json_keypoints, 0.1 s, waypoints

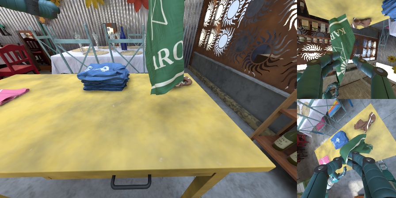R 475 -35 1331, 41 28 -87, -37 -82 -44, 0, tips 0 -8 146, 12 4 147, -12 4 147. L 419 171 1092, 48 -84 -25, 87 50 -1, 28, tips 0 23 145, 12 -22 147, -12 -22 147. Base. Head 0 35. Camera 196 0 1059, 82 0 -57, 0 -100 0
{"right": {"points": [425.3, -68.4, 1434.7, 478.4, -26.9, 1334.9, 471.0, -43.3, 1326.2], "thumb": [0.0, -8.3, 145.6], "index": [11.5, 3.7, 147.2], "middle": [-11.5, 4.2, 147.4]}, "left": {"points": [361.5, 272.4, 1122.3, 439.9, 183.4, 1092.2, 398.0, 159.4, 1092.6], "thumb": [0.0, 23.2, 145.3], "index": [11.5, -22.1, 146.5], "middle": [-11.5, -22.2, 146.5]}, "base": [0.0, 0.0, 0.000], "head": [0.000, 0.612]}

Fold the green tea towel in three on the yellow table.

{"right": {"points": [426.2, -68.5, 1435.5, 478.5, -27.0, 1335.3, 471.2, -43.5, 1326.6], "thumb": [0.0, 18.2, 130.4], "index": [11.5, -18.1, 135.5], "middle": [-11.5, -17.7, 135.1]}, "left": {"points": [362.2, 273.2, 1122.9, 440.1, 184.1, 1091.8, 398.3, 160.4, 1092.0], "thumb": [0.0, 23.3, 145.3], "index": [11.5, -22.4, 146.5], "middle": [-11.5, -22.3, 146.5]}, "base": [0.0, 0.5, 0.000], "head": [0.000, 0.610]}
